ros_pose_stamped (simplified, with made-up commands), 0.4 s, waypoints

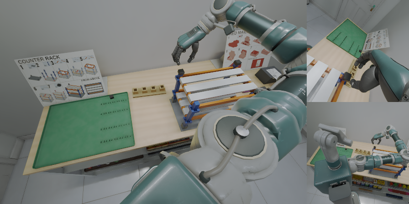R 363 -465 1202, -1 2 -100, 50 87 1, 39, tips 15 20 124, 24 73 125, 7 74 125, -10 40 66, -21 39 59. Base. Head -41 57. Camera 102 -53 1567, 41 -35 -84, -66 -76 0
pose: {position: {x: 0.3626, y: -0.4650, z: 1.2020}, orientation: {x: -0.259, y: -0.966, z: -0.006, w: 0.006}}
gripper: {position: 0.0389}
thumb: {thumb_x: 0.0151, thumb_y: 0.0197, thumb_z: 0.1240}
index: {index_x: 0.0241, index_y: 0.0731, index_z: 0.1253}
middle: {middle_x: 0.0065, middle_y: 0.0739, middle_z: 0.1255}
ring: {ring_x: -0.0096, ring_y: 0.0404, ring_z: 0.0655}
little: {little_x: -0.0211, little_y: 0.0388, little_z: 0.0594}
base: {forward: 0.0000, left: 0.0000, turn_left: 0.000}
head: {pan: -0.715, tilt: 0.992}

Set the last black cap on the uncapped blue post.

pose: {position: {x: 0.3685, y: -0.4651, z: 1.1999}, orientation: {x: -0.259, y: -0.966, z: -0.007, w: 0.001}}
gripper: {position: 0.0388}
thumb: {thumb_x: 0.0153, thumb_y: 0.0197, thumb_z: 0.1240}
index: {index_x: 0.0250, index_y: 0.0725, index_z: 0.1254}
middle: {middle_x: 0.0065, middle_y: 0.0740, middle_z: 0.1254}
ring: {ring_x: -0.0096, ring_y: 0.0396, ring_z: 0.0648}
little: {little_x: -0.0208, little_y: 0.0388, little_z: 0.0594}
base: {forward: 0.0187, left: 0.0022, turn_left: 0.005}
head: {pan: -0.712, tilt: 0.992}
